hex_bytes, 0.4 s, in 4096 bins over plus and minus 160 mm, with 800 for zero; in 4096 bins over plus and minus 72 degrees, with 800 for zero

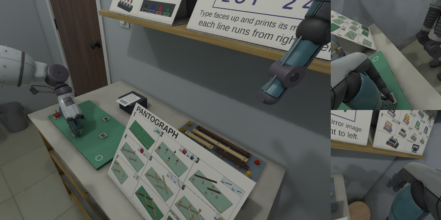R 192 87 174, 0 100 -1, 100 0 7, 119, tips 21 -14 152, 30 130 154, 6 130 155. L -377 569 606, 1 100 -4, -72 4 70, 4, tips 22 -41 153, 24 -75 155, 9 -56 79. Base. Camera 609, 3 58 81, 100 -6 0

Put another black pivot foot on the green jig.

80080080080080080000080080080080080080080080080081280C8128047F0802FFF800800800800800800800800800800800800
